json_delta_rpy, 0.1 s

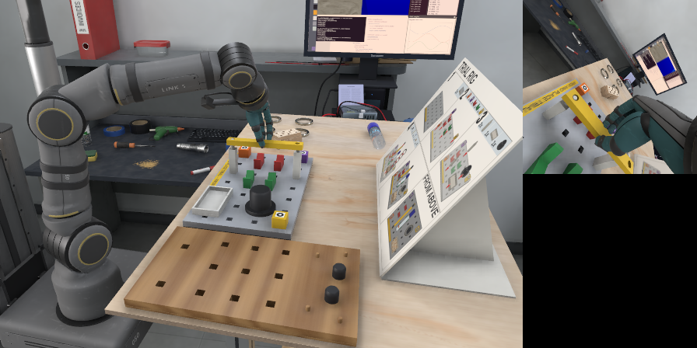R 385 239 100, 17 5 -98, 2 100 6, 13, tips 13 24 104, 18 49 105, 4 50 105. Base. Camera 576 -590 438, -21 87 -44, 97 23 -1

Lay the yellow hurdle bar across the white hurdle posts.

{"arm": {"position": {"x": 0.1, "y": 0.1, "z": -1.8}, "grip": 0.00}}
